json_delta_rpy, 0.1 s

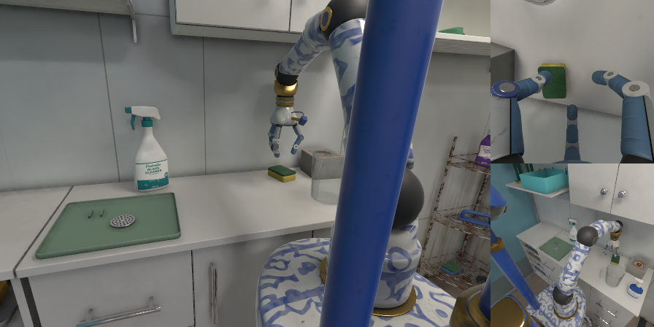R 554 -58 125, 0 -1 -100, 26 97 0, 64, tips 0 -41 147, 35 20 147, -34 20 147. Base. Camera -247 339 368, 90 -30 -32, -31 -95 3

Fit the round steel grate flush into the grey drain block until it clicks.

{"arm": {"position": {"x": -5.9, "y": 23.3, "z": -0.7}, "grip": 0.46}}
